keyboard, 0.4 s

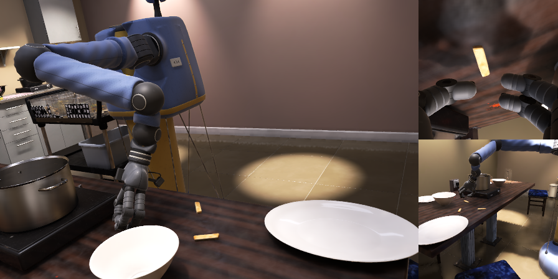R -299 449 792, -36 85 -39, 50 -17 -85, 30, tips 0 -27 158, 15 26 160, -15 26 160. Camera 1251, -4 29 96, 99 14 0

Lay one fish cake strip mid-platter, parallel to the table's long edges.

> a3 f10 w2 x1
